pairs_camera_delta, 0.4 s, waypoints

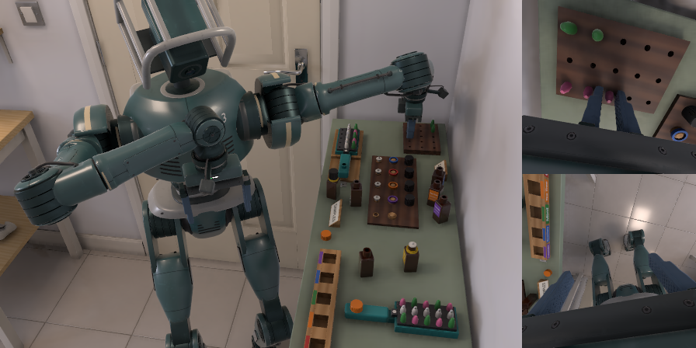R -87 76 1072, 8 79 61, -97 20 -14, 110. L 469 -132 1617, 8 78 62, -20 63 -75, 19. Base. Camera 952, -7 -79 -61

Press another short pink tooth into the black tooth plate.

R: position x=+0 y=+0 z=+0 | L: position x=+0 y=+0 z=+0 grip=-13 | base forward=+0 left=+0 turn_left=+0.0
